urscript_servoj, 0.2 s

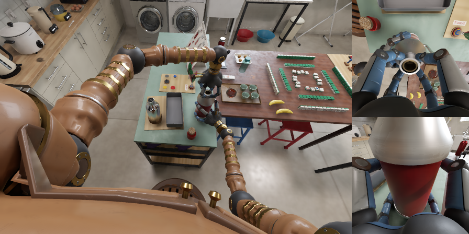R joints 20 5 -30 69 102 -33 28, 753 -3 89, 74 66 -15, 39 -60 -70, 145, tips 0 -84 179, 78 4 179, 5 80 179, -81 -4 179. L joints 16 75 -96 74 77 -81 -58, 751 -5 248, -1 0 -100, 45 89 0, 48, tips 0 32 177, 34 1 177, 0 -35 178, -33 -1 177. Torso joints 552. Base. Head 16 59. Camera 103 19 980, 48 14 -86, 28 -96 0
servoj([0.3541, 0.0946, -0.5286, 1.2087, 1.7850, -0.5740, 0.4931]) # right
rq_move(65) # right
set_thumb([0.000, -0.084, 0.179]) # right
set_index([0.078, 0.004, 0.179]) # right
set_middle([0.005, 0.080, 0.179]) # right
set_ring([-0.081, -0.004, 0.179]) # right
servoj([0.2871, 1.3089, -1.6695, 1.2906, 1.3444, -1.4064, -1.0066]) # left
rq_move(193) # left
set_thumb([0.000, 0.032, 0.177]) # left
set_index([0.034, 0.001, 0.177]) # left
set_middle([0.000, -0.035, 0.178]) # left
set_ring([-0.033, -0.001, 0.177]) # left
set_torso([0.552])
set_base([0.000, 0.000, 0.0000])
set_head([0.2869, 1.0360])

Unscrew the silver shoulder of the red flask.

servoj([0.3529, 0.0922, -0.5257, 1.2066, 1.8054, -0.5768, 0.4685]) # right
rq_move(85) # right
set_thumb([0.002, -0.069, 0.179]) # right
set_index([0.052, -0.015, 0.176]) # right
set_middle([-0.015, 0.054, 0.176]) # right
set_ring([-0.054, 0.015, 0.176]) # right
servoj([0.2903, 1.2572, -1.5936, 1.2942, 1.2711, -1.4635, -0.5986]) # left
rq_move(212) # left
set_thumb([0.000, 0.016, 0.169]) # left
set_index([0.007, -0.002, 0.164]) # left
set_middle([-0.001, -0.008, 0.164]) # left
set_ring([-0.007, 0.000, 0.163]) # left
